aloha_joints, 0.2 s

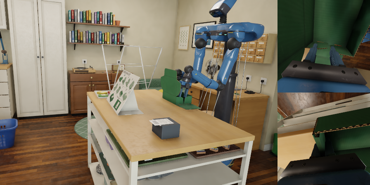R joints -21 -1 112 -7 -99 19, 452 -105 855, 25 -4 -97, 1 100 -4, 14. L joints -13 7 113 1 -112 99, 477 124 907, 14 -4 -99, -99 6 -15, 43. Torso joints 689. Base. Camera 1486 1577 1309, -38 -90 -22, -93 38 5
[-0.219, 0.130, 1.970, 0.010, -1.954, 1.736, 0.46, -0.360, -0.012, 1.953, -0.128, -1.724, 0.331, 0.15, 0.689, 0.000, 0.000, 0.000]

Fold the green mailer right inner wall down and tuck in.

[-0.215, 0.132, 1.944, 0.014, -1.947, 1.735, 0.47, -0.380, -0.007, 1.898, -0.174, -1.698, 0.351, 0.09, 0.688, 0.000, 0.000, 0.000]
